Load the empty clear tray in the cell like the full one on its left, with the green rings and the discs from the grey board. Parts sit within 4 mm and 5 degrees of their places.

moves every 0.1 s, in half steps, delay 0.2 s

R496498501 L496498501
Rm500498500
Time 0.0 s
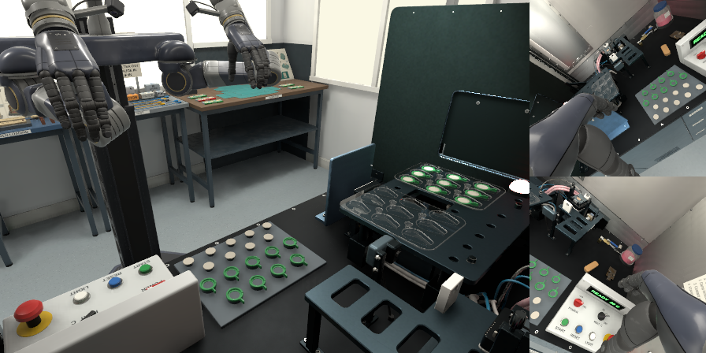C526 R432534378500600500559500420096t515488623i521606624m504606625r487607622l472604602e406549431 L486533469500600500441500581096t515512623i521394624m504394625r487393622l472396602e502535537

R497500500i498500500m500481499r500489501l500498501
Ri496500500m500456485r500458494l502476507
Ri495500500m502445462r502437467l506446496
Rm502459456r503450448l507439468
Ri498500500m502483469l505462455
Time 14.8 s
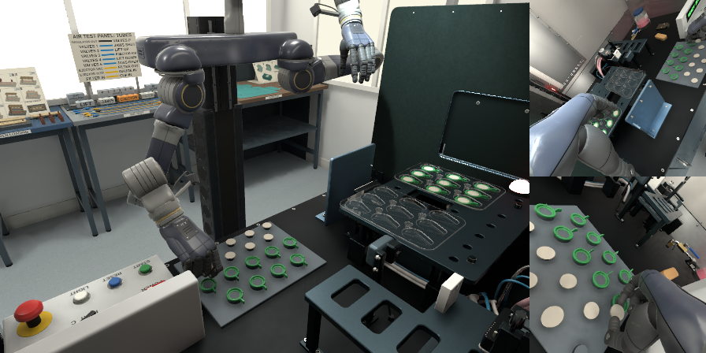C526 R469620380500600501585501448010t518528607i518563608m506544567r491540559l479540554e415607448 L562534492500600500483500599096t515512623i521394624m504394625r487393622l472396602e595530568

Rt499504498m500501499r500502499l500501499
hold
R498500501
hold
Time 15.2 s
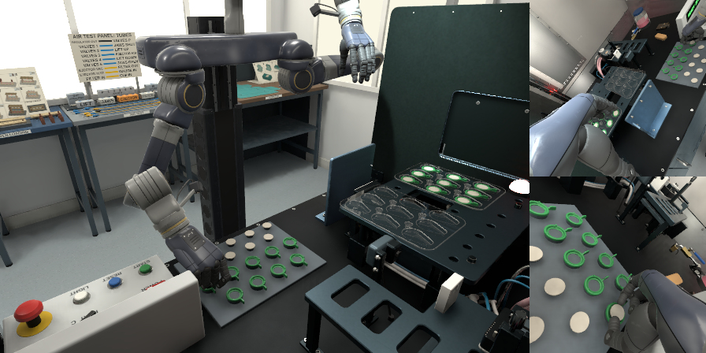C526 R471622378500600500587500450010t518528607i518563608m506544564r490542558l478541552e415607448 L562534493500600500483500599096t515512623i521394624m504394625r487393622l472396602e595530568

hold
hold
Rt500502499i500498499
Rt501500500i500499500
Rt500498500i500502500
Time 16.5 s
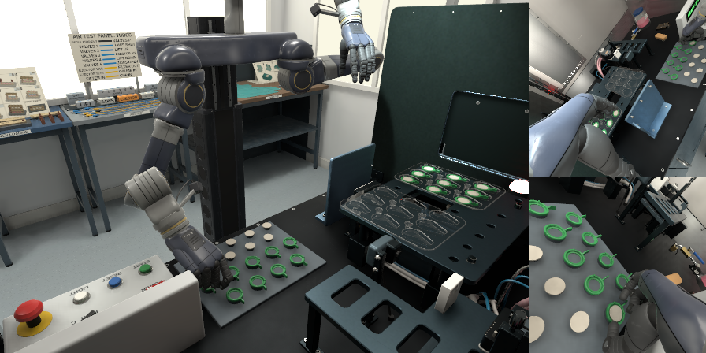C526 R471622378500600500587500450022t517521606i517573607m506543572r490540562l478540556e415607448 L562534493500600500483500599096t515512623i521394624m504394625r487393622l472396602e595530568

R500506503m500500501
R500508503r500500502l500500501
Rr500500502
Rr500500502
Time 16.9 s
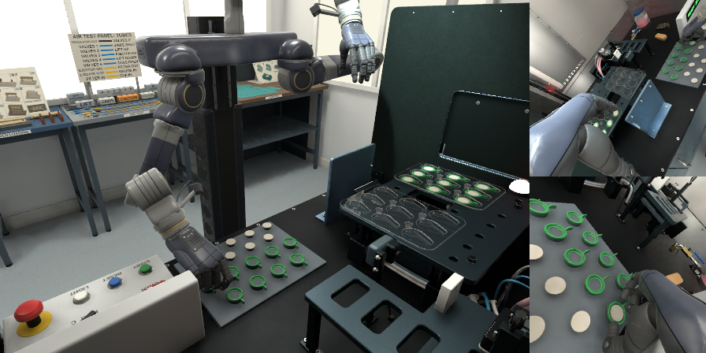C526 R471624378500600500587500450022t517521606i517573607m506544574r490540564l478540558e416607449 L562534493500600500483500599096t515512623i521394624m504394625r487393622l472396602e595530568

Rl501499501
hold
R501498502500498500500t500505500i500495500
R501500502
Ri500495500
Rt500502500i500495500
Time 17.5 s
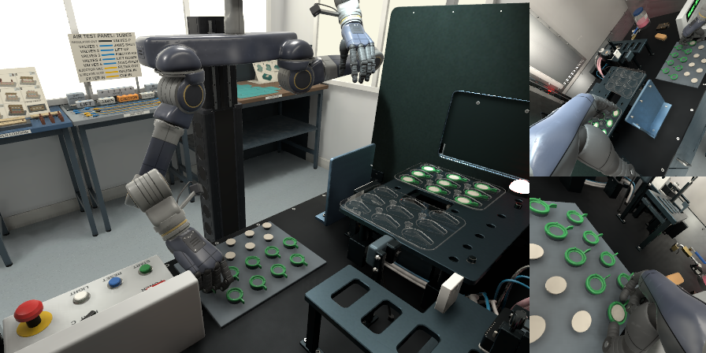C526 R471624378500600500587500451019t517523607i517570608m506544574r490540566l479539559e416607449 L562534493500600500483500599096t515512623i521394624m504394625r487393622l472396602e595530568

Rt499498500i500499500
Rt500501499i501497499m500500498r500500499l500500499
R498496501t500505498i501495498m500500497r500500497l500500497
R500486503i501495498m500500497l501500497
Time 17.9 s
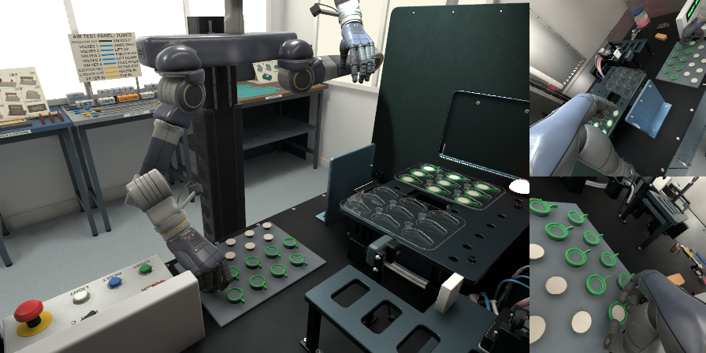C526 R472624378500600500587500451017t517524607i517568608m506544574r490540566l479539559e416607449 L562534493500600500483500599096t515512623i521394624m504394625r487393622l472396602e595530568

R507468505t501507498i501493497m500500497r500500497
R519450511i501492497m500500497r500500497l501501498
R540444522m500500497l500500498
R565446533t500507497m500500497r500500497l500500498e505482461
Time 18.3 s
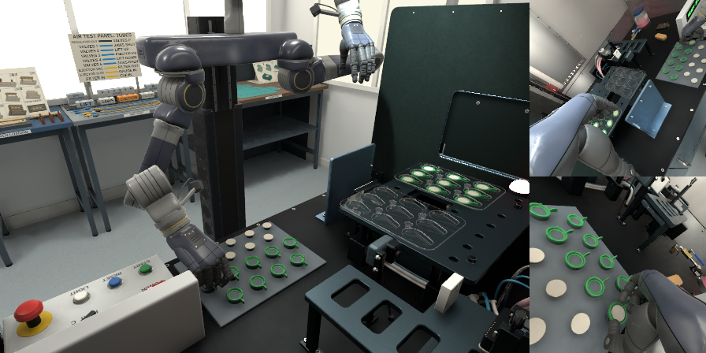C526 R473619378500600500587500451016t517524607i517568608m506544570r490540562l479539556e415606445 L562534493500600500483500599096t515512623i521394624m504394625r487393622l472396602e595530568

R580448539m500500497r500500497l500500498
R585450542
R585450542m500500497r500501498l500501498
R583450544
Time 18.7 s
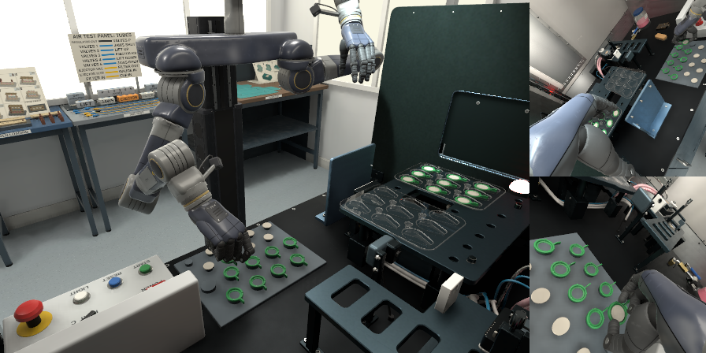C526 R487608386500600500587500451016t517524607i517568608m506544566r490540559l479540553e418602436 L562534493500600500483500599096t515512623i521394624m504394625r487393622l472396602e595530568

R583450544
R585452542m500501498r499501499l500501499e550460437
R586452541
R585454540
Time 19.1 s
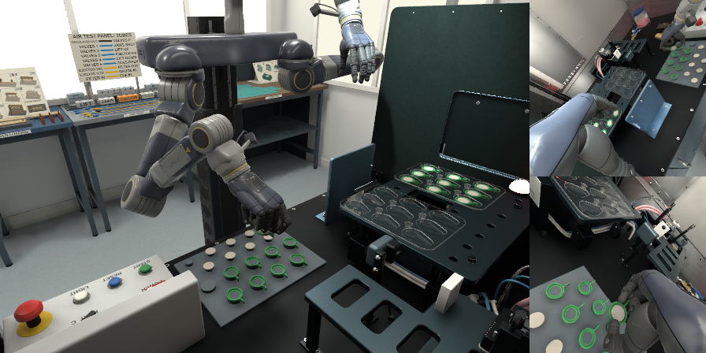C526 R506597395500600500587500451016t517524607i517568608m506544564r490541558l479541552e428594423 L562534493500600500483500599096t515512623i521394624m504394625r487393622l472396602e595530568

R590458533r500501499
R595466524
R600476513
R602486503e578458482
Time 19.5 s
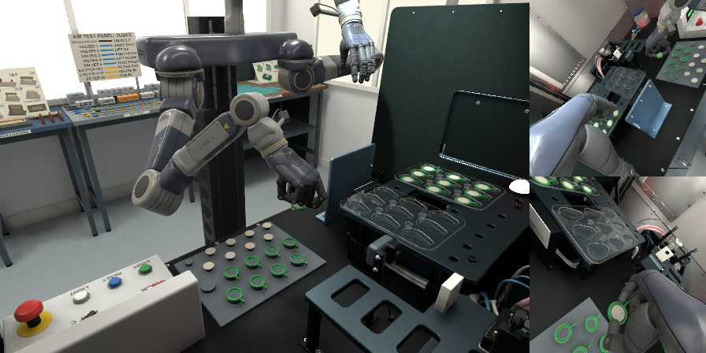C526 R526588403500600500587500451017t517524607i517568608m506545562r490542556l478541551e445585413 L562534493500600500483500599096t515512623i521394624m504394625r487393622l472396602e595530568

R603494495e575458489
R602498488
R601500486
R603500485
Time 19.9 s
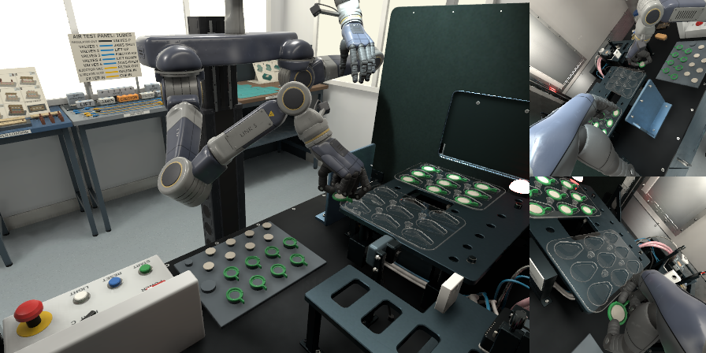C526 R548585403500600501587501451017t517524607i517568608m506545562r490542556l478541551e462575410 L562534493500600500483500599096t515512623i521394624m504394625r487393622l472396602e594530568

R603502485
R602502483
R602502483
R602502483
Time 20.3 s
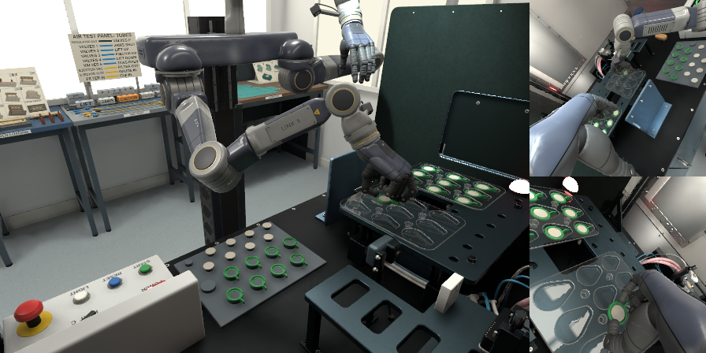C526 R572585400499600501587501451017t517524607i517568608m506545562r490542556l478541551e480566414 L562534493500600500483500599096t515512623i521394624m504394625r487393622l472396602e594530568

R588512486
R565526489
R537532491
R512528493
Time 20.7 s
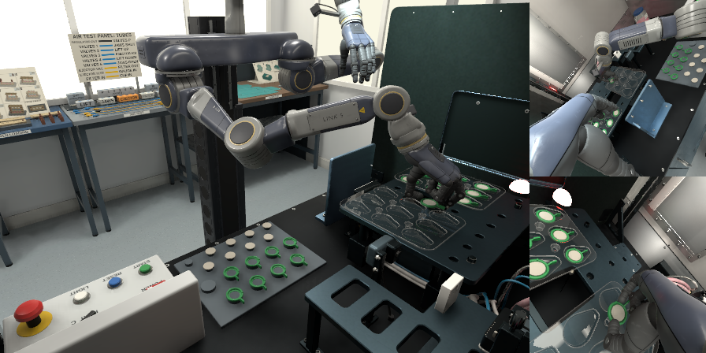C526 R593587398499600501587501451017t517524607i517568608m506545562r490542556l478541551e497556424 L562534493500600500483500599096t515512623i521394624m504394625r487393622l472396602e594530568

R498518494
hold
Rt498506497r500501499
hold
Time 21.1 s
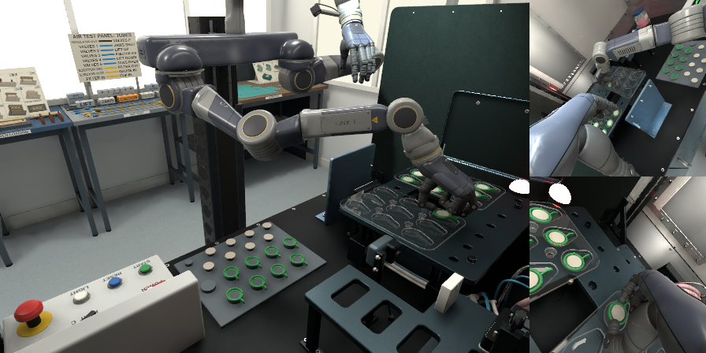C526 R596592397500600500587500451017t517524607i517568608m506545562r490542556l478541551e498557426 L562534493500600500483500599096t515512623i521394624m504394625r487393622l472396602e594529568

hold
hold
hold
R493498498
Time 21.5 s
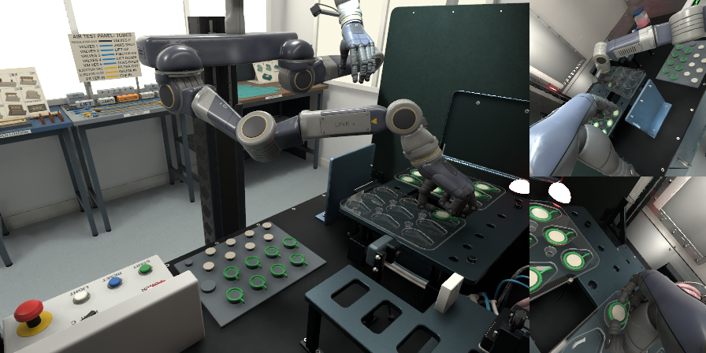C526 R596592397500600500587500451017t516524607i517568608m506545562r490543556l478541551e498557426 L562534493500600500483500599096t515512623i521394624m504394625r487393622l472396602e594530568

hold
hold
R496500501
hold
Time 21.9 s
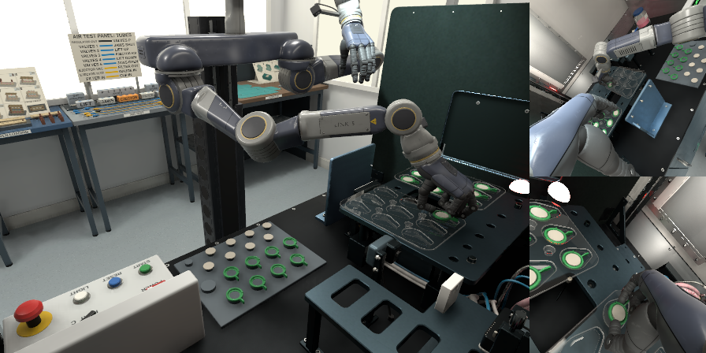C526 R596592396500600500587500451017t516524607i517568608m506545562r490543556l478541551e497557425 L562534493500600500483500599096t515512623i521394624m504394625r487393622l472396602e594530568

R496498501
R495496504500504500500
R495498507500506500500
R497500505500504500500
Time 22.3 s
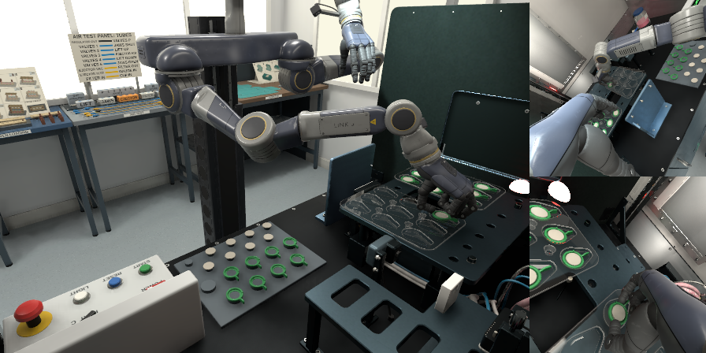C526 R596592397500600500587500451017t516524607i517568608m506545562r490543556l478541551e497558425 L562534493500600500483500599096t515512623i521394624m504394625r487393622l472396602e594530568

R497502502
Rt501506498
hold
hold
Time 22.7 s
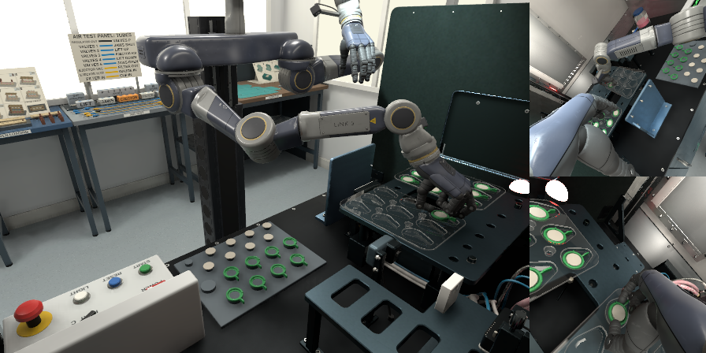C526 R596593397500600500586500448017t516524607i517568608m506545562r490543556l478541551e497558425 L562534493500600500483500599096t515512623i521394624m504394625r487393622l472396602e594530568

hold
hold
R497496502
hold
hold
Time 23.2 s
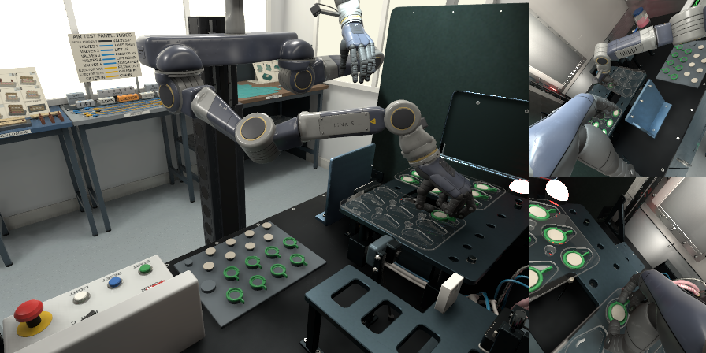C526 R596593397500600500586500448017t517524607i517568608m506545562r490543556l478541551e497558425 L562534493500600500483500599096t515512623i521394624m504394625r487393622l472396602e594530568

hold
R497500500t500503499i501496499
Rt500500499i500499500
Rt500498500i500502500
R497496500t500497500i500503500
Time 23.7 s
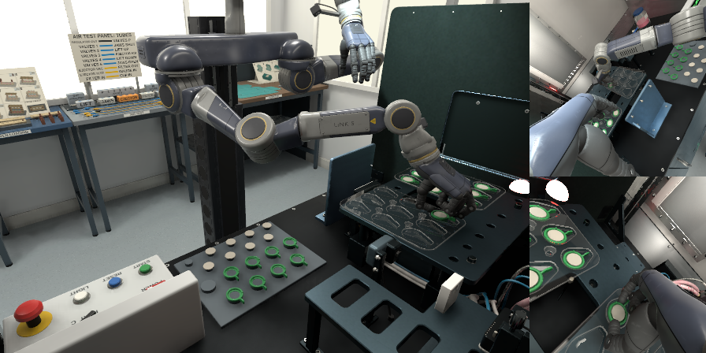C526 R596593397500600500586500448017t517524607i517568608m506545562r490543556l478541551e497558425 L562534493500600500483500599096t515512623i521394624m504394625r487393622l472396602e594530568

R497488500m500500501r500500501
R491476502t500500499m500499505r500499502l501498503
R471468505i499501499m500498507r500498506l501498505e479496476
R447468507m500498508r500499504l500499504e455514462
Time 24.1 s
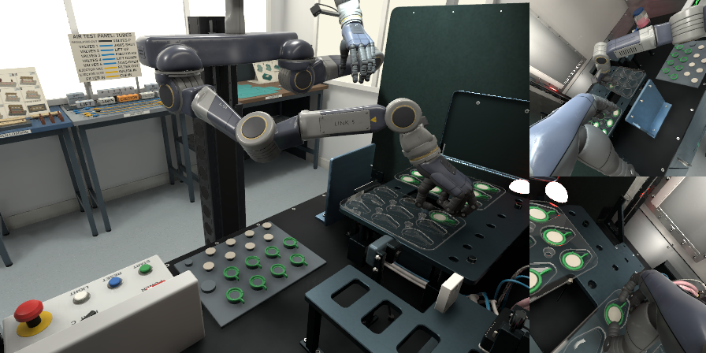C526 R596591397500600500586500449021t516522607i517570608m506545563r490543556l478541551e498557425 L562534493500600500483500599096t515512623i521394624m504394625r487393622l472396602e594530568

R419478511t500501500m500500506r500497504l500500502
R400488513m500501504r500498504l500500502
R393496513m500501503
R392498515l500500502
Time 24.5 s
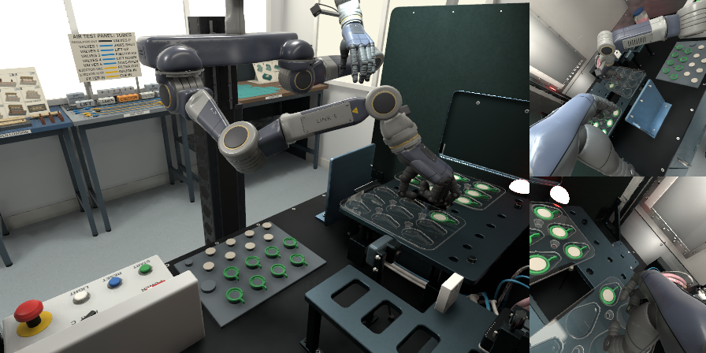C526 R580585399501600500586499448019t517523606i517571608m506543572r490539563l478540556e484564416 L562534493500600500483500599096t515512623i521394624m504394625r487393622l472396602e594530568

R392498515r500501501l500500502
R393498513501502502500r500501501e424534484
R393498513r500501501e424530488
R392498515501504502500l501500501e427532494
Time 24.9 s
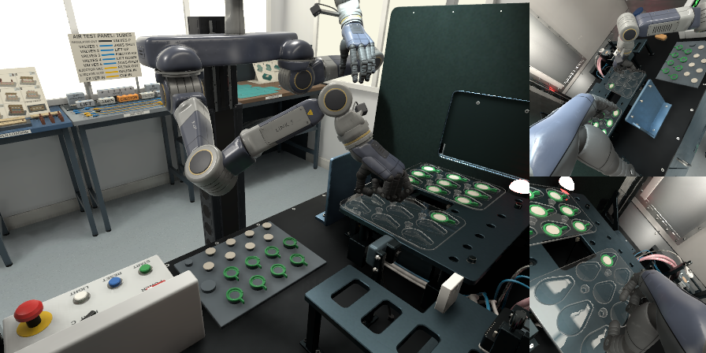C526 R558585402501600499585499448019t517523606i517571608m506544574r490540565l478539558e467574411 L562534493500600500483500599096t515512623i521394624m504394625r487393622l472396602e595530568

R393500513501504502500r500500501
R395504512501504502500
R393512511501504502500
R395520509501504502500
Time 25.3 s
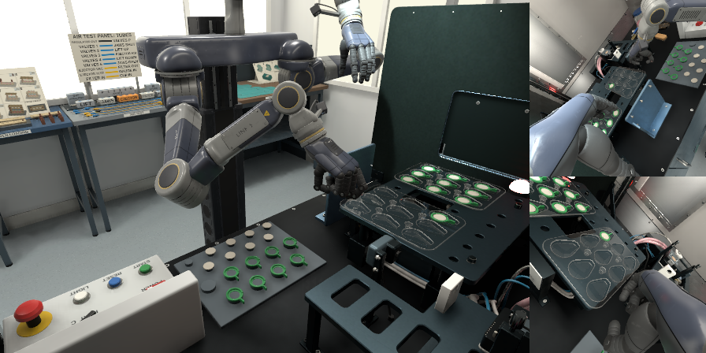C526 R538585404501600499584499446019t517523606i517571608m506544574r490540566l479539559e454580410 L562534493500600500483500599096t515512623i521394624m504394625r487393622l472396602e594530568

R398530507501506502500
R400538503501506502500e420546551
R402542502501506502500
R403546500501504502500
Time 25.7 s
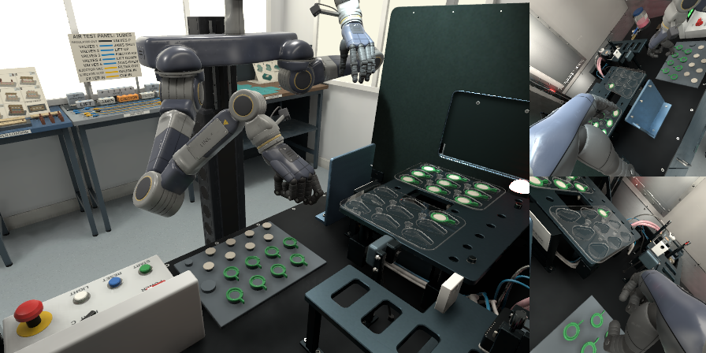C526 R513591405501600500581499442019t517523606i517571608m506544574r490540566l479539559e433593420 L562534493500600500483500599096t515512623i521394624m504394625r487393622l472396602e595530568

R405548499501504502500
R406546501500506503500
R406544501500506503500
R406546501501504502500e484542615
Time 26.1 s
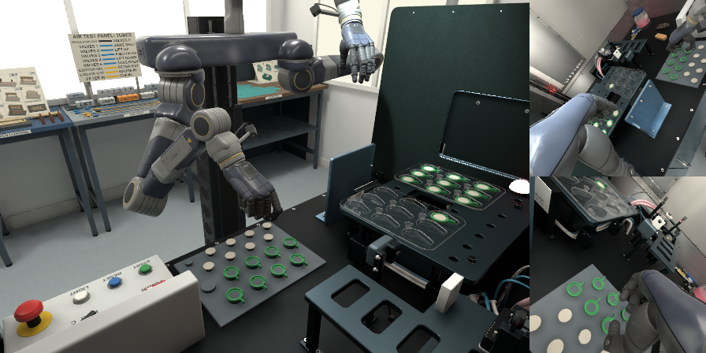C526 R495600405501600500579499439019t517523606i517571608m506544574r490540566l479539559e422602434 L562534493500600500483500599096t515512623i521394624m504394625r487393622l472396602e595530568

R407550502501504502500e508538619
R413552500e549540617
R436554500498502501500e594536599
R463556501e611524575
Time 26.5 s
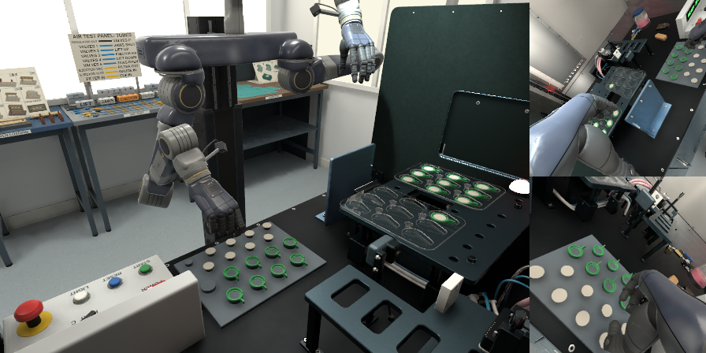C526 R475611405501600500577500437019t517523606i517571608m506544574r490540566l479539559e419612460 L562534493500600500483500599096t515512623i521394624m504394625r487393622l472396602e595530568

R483544501e583510547
R493528501501500502500
R496514501
hold
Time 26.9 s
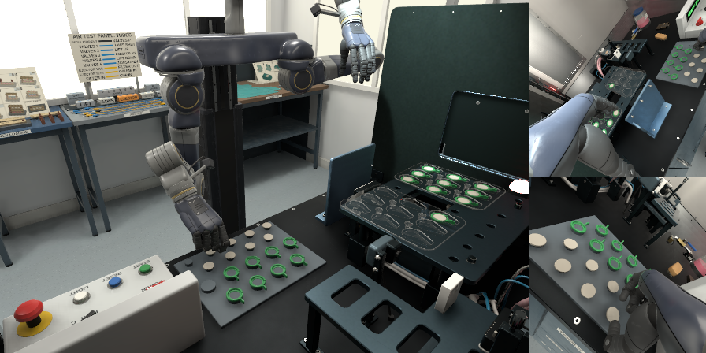C526 R468622405501600500577499436019t517523606i517571608m506544574r490540566l479539559e441617479 L562534493500600500483500599096t515512623i521394624m504394625r487393622l472396602e595530568

hold
hold
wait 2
R498500501
hold
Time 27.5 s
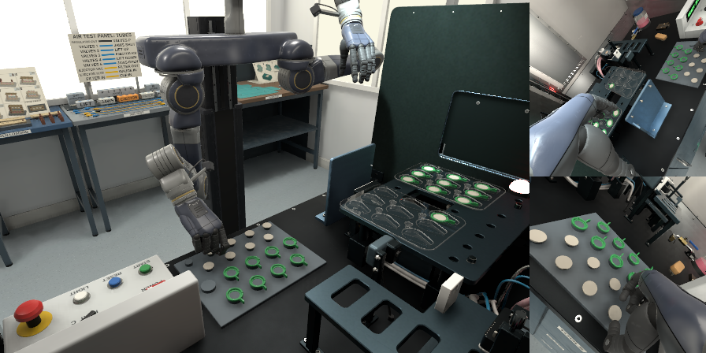C526 R468622405500600500577500436019t517523606i517571608m506544574r490540566l479539559e442617479 L562534493500600500483500599096t515512623i521394624m504394625r487393622l472396602e595530568

R500500500
hold
hold
hold
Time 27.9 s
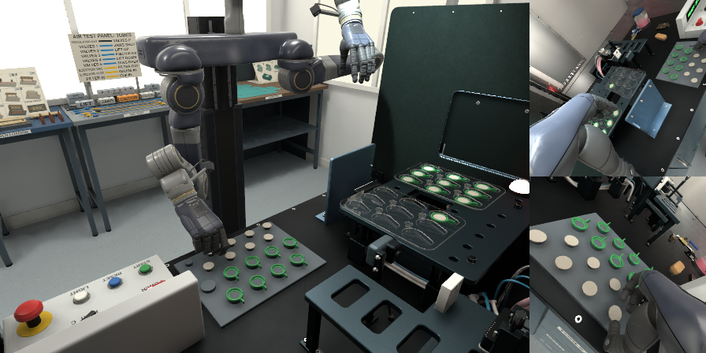C526 R468623405500600500577500436019t517523606i517571608m506544574r490540566l479539559e442617479 L562534493500600500483500599096t515512623i521394624m504394625r487393622l472396602e595530568

R498508501t501505500i501495500
R497514502
R497510502i501495500
Ri500495500
Rt500501500i500495500
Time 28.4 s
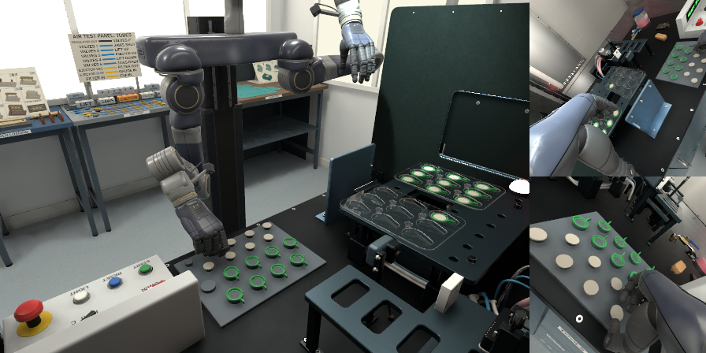C526 R468624405500600500577500436013t517527606i518567608m506544574r490540566l479539559e445617481 L562534493500600500483500599096t515512623i521394624m504394625r487393622l472396602e595530568

Rt500501500i500495500
Rt500499499i500499499
Rt500502498i501498498m500500497r500500497l500500498
R500492500
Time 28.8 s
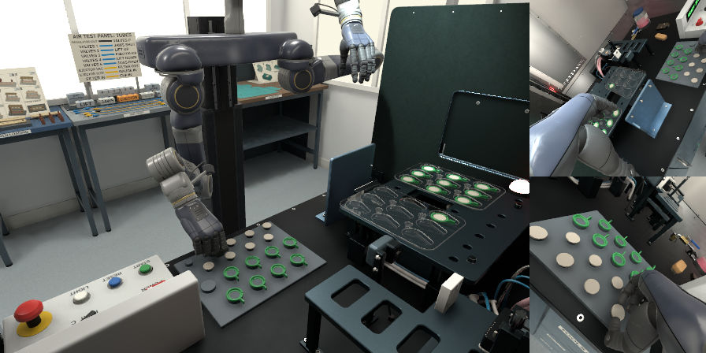C526 R468624405500600500577500436011t517528607i518563608m506543574r490540566l479539559e445617481 L562534493500600500483500599096t515512623i521394624m504394625r487393622l472396602e595530568

R502482496500498500500t500504499i500496499m500500497r500500497l500500497
R514478479500494500500m500500497r500500497e433498451
R529480459500490500500m500500497r500500497l501500498e419492424
R544486442499488498500i501495498m500500497r500500497l501501498
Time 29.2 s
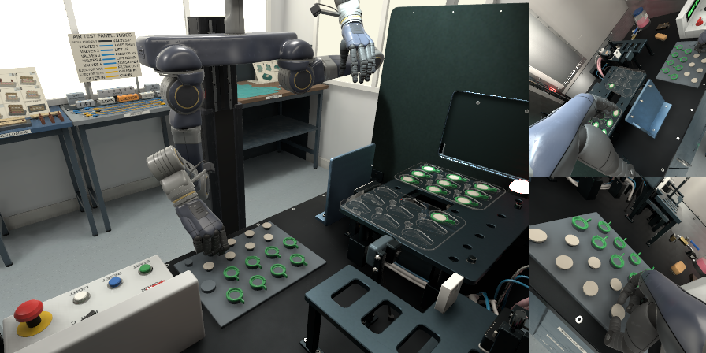C526 R469622404500600500578500437010t518529606i518564608m506544571r490540563l479539557e437617476 L562534493500600500483500599096t515512623i521394624m504394625r487393622l472396602e595530568

R547496437499490498500
R545504441499490498500m500500497r500501498l500500498
R535508451499490498500
R519510472m500501498r499501498l500501498
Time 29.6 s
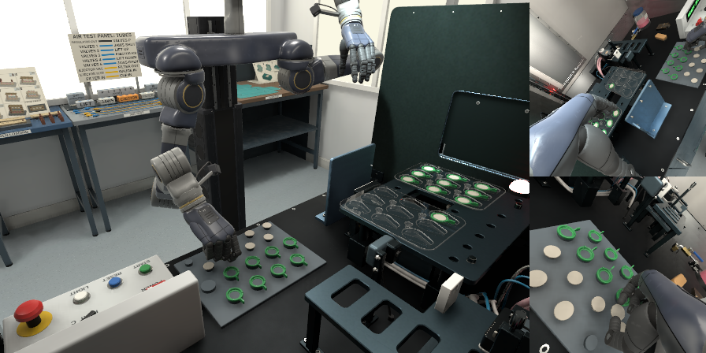C526 R478620392500600500583500444010t518529607i518564608m506544568r490540560l479540554e424613456 L562534493500600500483500599096t515512623i521394624m504394625r487393622l472396602e595530568

R505510491499498498500
R500508500
Rm500500499r500502499
hold
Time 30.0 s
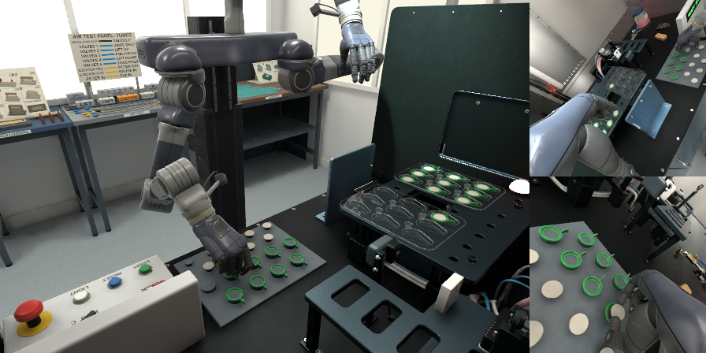C526 R483622386500600500585500447010t518529607i518564608m506544565r490541558l479541552e423611453 L562534493500600500483500599096t515512623i521394624m504394625r487393622l472396602e595530568

hold
hold
R497500502
hold
hold
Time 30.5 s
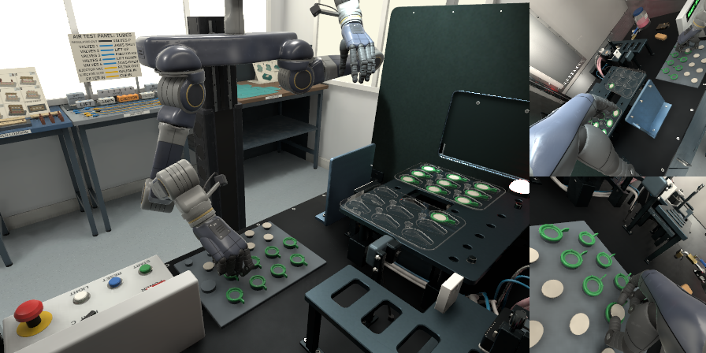C526 R483623387501600500585500447010t518529607i518564608m506544564r490543557l479541552e423612453 L562534493500600500483500599096t515512623i521394624m504394625r487393622l472396602e595530568

hold
Rt500501499i500497499
Rt500500501i500499500
Rt500498500i500502500
Rt500497500i500503500
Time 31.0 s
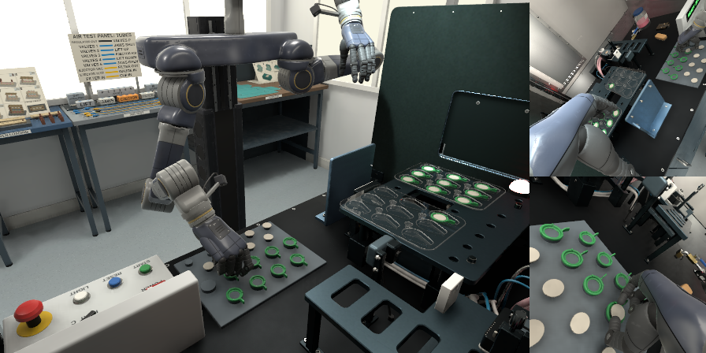C526 R482623387501600500585500447010t518529607i518564608m506544564r490543557l479541552e424612453 L562534493500600500483500599096t515512623i521394624m504394625r487393622l472396602e595530568

Rt499494501i499507500m500500502r500499501l500499501
Rt499494500i499508500m500499505r500498504
Rm500499507r500499504l501497503
Rm500500506r500499503l500499505
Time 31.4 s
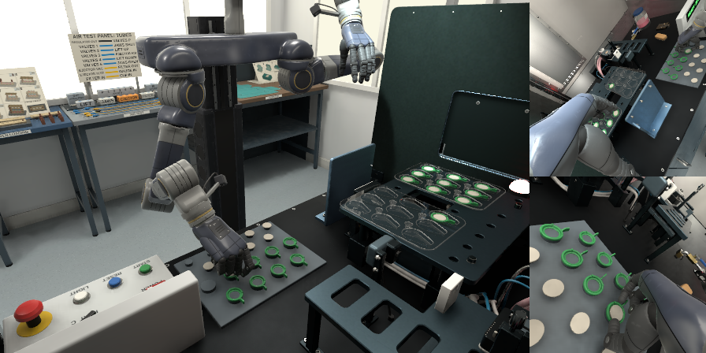C526 R482623387501600500585500447019t517523608i517570608m506544566r490541559l478540553e423612453 L562534493500600500483500599096t515512623i521394624m504394625r487393622l472396602e595530568

Ri500500499m500500505r500500502
Rr500500502
R498500501r500500502l500500502
R500504503r500500502
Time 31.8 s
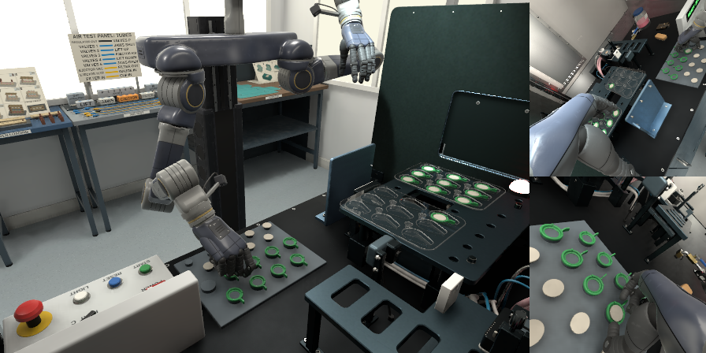C526 R482623387501600500585500447022t517521607i517572607m506543573r490541562l478539558e423612453 L562534493500600500483500599096t515512623i521394624m504394625r487393622l472396602e595530568

R500506503r500500502
R500504503r500500502l501500501
hold
hold
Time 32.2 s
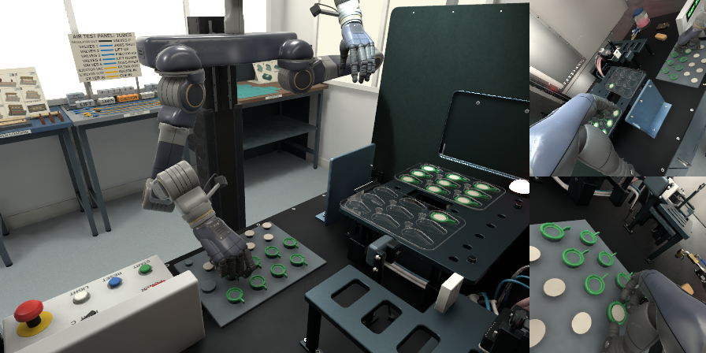C526 R483624387500600500585500447022t517521607i517572607m506543574r490541565l478539559e424612454 L562534493500600500483500599096t515512623i521394624m504394625r487393622l472396602e595530568

hold
R500500500t500505499i500495500
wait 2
R498500501t501502500i501495500
Rt500499500i500498500
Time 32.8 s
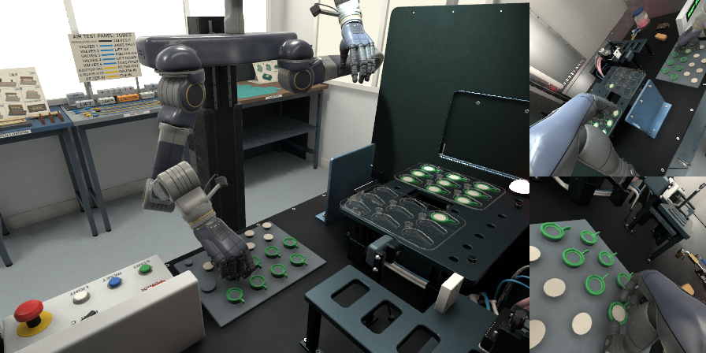C526 R483624387500600500585500447016t517524606i517569607m506543574r490541566l479539560e424612454 L562534493500600500483500599096t515512623i521394624m504394625r487393622l472396602e595530568

R498498501t500502499i501496499m500500498r500500498l500500498
R498490501t500505498i501495498m500500497r500500497
R501478502m500500497l501500497
R512458506t501507497i501493497m500500497r500500497
